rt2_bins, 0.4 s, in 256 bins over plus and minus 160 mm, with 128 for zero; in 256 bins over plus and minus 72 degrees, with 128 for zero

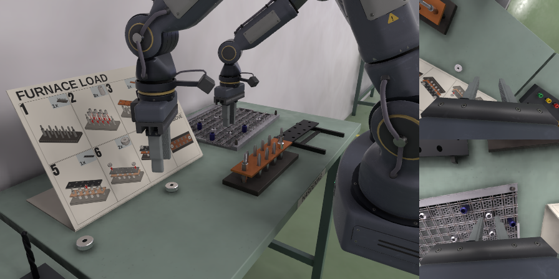R 557 -174 59, 0 0 -100, 9 100 0, 25. L 459 291 146, 0 0 -100, -40 92 0, 44. Base. Camera 100 716 418, 47 -79 -39, -86 -51 -1

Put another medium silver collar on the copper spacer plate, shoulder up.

0 128 128 124 128 128 128 198 128 128 128 128 128 128 153 128 128 128
